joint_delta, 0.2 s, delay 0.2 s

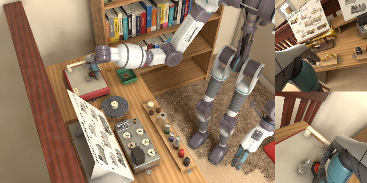R joints 29 12 23 88 -35 -101 66, 587 -621 85, 0 0 -100, -22 -98 0, 2, tips 24 41 133, 27 71 135, 9 56 79. L joints 61 78 -71 125 43 -58 58, 556 356 212, 0 0 -100, -100 0 0, 119, tips 21 14 152, 30 -130 154, 6 -130 154. Torso joints 568. Base. Camera 1369 478 1404, -48 -45 -75, -68 73 0

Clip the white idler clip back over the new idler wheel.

R498499501496500505504498t501504498i501496498m500500500 Lm500500500 B500500500
